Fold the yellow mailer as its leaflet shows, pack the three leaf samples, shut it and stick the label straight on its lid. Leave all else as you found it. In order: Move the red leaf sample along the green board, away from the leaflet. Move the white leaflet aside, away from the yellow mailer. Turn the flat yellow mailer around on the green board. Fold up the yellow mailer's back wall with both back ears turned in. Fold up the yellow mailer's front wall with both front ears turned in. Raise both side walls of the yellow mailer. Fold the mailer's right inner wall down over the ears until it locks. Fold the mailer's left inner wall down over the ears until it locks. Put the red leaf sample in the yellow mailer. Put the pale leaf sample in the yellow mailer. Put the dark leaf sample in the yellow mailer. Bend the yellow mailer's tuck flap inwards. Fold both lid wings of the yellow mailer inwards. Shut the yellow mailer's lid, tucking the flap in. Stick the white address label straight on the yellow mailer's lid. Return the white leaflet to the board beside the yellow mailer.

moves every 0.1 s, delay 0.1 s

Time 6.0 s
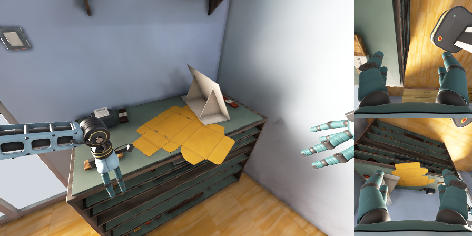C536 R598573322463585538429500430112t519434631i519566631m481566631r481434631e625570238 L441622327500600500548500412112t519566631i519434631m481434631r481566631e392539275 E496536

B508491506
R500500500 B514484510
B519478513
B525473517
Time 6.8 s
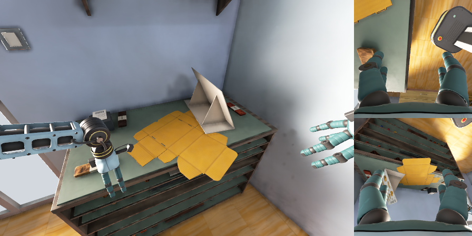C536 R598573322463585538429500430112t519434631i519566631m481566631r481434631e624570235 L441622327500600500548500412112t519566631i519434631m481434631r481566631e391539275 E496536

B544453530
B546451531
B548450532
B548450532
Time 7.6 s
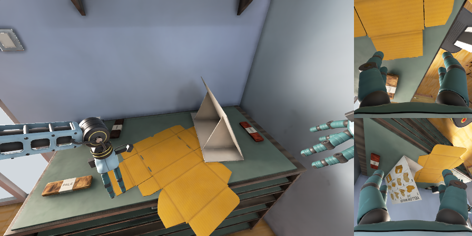C536 R598573322463585538429500430112t519434631i519566631m481566631r481434631e623570234 L441622327500600500548500412112t519566631i519434631m481434631r481566631e390539273 E496536

B539458527
B536462525
B532466522
B526471518
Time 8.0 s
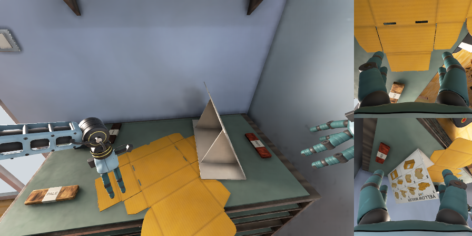C536 R597573321463585538429500430112t519434631i519566631m481566631r481434631e623570235 L441622327500600500548500412112t519566631i519434631m481434631r481566631e390539273 E496536

B521477514
B516483511
B510489507
B504495503
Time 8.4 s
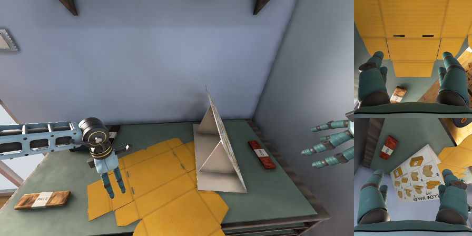C536 R597573321463585538429500430112t519434631i519566631m481566631r481434631e624570237 L440622326500600500548500412112t519566631i519434631m481434631r481566631e390539274 E496536

hold
hold
hold
hold
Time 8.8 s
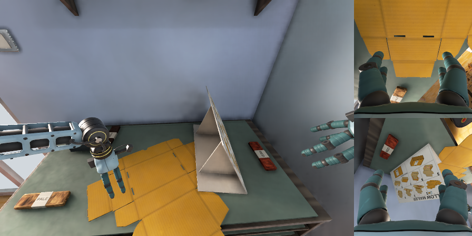C536 R598573321463585538429500430112t519434631i519566631m481566631r481434631e626570238 L441622327500600500548500412112t519566631i519434631m481434631r481566631e392539275 E496536

hold
E492512
E480533
E470549
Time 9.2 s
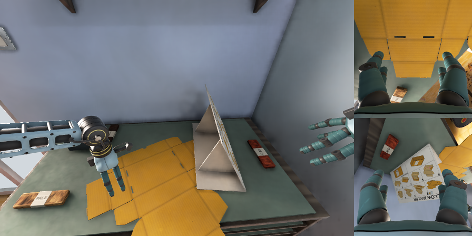C537 R596573323462585537430500429112t519434631i519566631m481566631r481434631e625570240 L439621326500600500549500413112t519566631i519434631m481434631r481566631e391539273 E495537

E471547
hold
hold
hold
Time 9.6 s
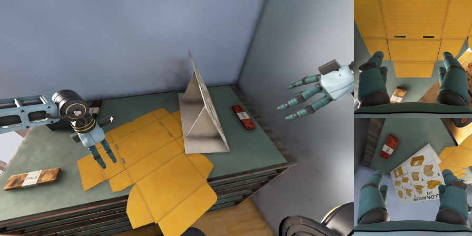C547 R585569335458585533438500421112t519434631i519566631m481566631r481434631e623566256 L429618321500600500559500419112t519566631i519434631m481434631r481566631e387535263 E488547

hold
hold
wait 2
R499517517493507498500t500511500i500490500m500490500r500510500
R499535535487514495500t500512500i500488500m500488500r500512500
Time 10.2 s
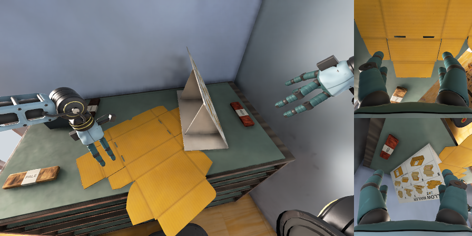C548 R585569336458585533438500421112t519435631i519565631m481565631r481435631e623566257 L429618321500600500559500419112t519566631i519434631m481434631r481566631e387535263 E488548

R499549549482519492500t500511500i500489500m500489500r500511500
R500554554481522491500t500511499i500490499m500490499r500510499
R500556554482523490500t500511500i500489500m500489500r500511500
R500556554484524489500t500511500i500489500m500489500r500511500e473461562
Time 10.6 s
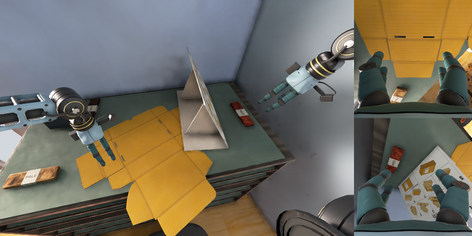C548 R585586352471593521423490437084t519451631i519551631m481551631r481449631e623554267 L429618321500600500559500419112t519566631i519434631m481434631r481566631e387535263 E488548

R499556554485525488500t500505500i500490500m500490500r500510500e462470568
R498556555486525487500t500505500i500496500m500496500r500504500
R498556555487525486500i500496500m500496500r500504500
R498553553489523486500t500506500i500492500m500492500r500508500
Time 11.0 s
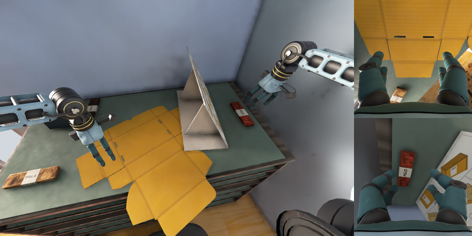C548 R586605370488599507408491463066t519459631i519542631m481542631r481458631e611542288 L429618321500600500559500419112t519566631i519434631m481434631r481566631e387535262 E488548

R497537537493517489500t500501500i500498500m500498500r500502500
R496520519
R498506505
hold
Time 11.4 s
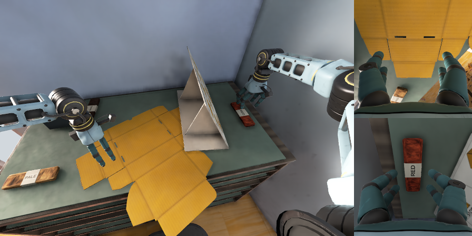C548 R586617381500600499402499480061t519462631i519538631m481538631r481462631e593545306 L429618320500600500559500419112t519566631i519434631m481434631r481566631e387535261 E488548

hold
hold
hold
R499515499
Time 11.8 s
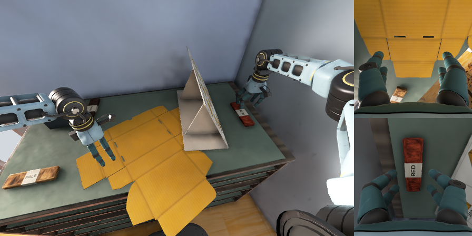C548 R585617382500600500402500481062t519461631i519539631m481539631r481461631e592546307 L429618320500600500559500419112t519566631i519434631m481434631r481566631e387535262 E488548

R500530499
R500537499
R500534499
R499529498
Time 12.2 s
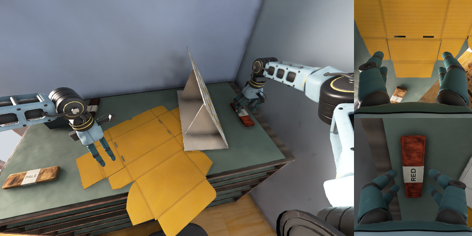C548 R585626382500600500402500481062t519461631i519539631m481539631r481461631e591549308 L429618320500600500559500419112t519566631i519434631m481434631r481566631e387535262 E488548

R499524498
R500516498
hold
hold
